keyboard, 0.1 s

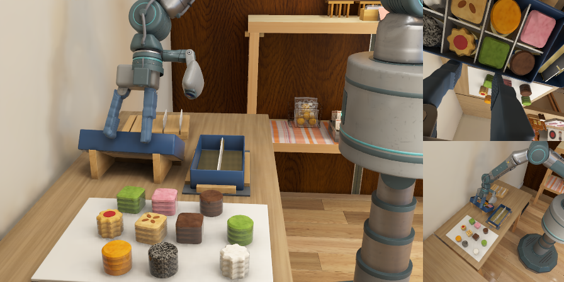R -143 314 858, -5 90 -44, 99 0 -12, 60. Base. Camera 416, 0 35 94, 100 0 0

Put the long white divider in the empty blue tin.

> a1 w7 q1
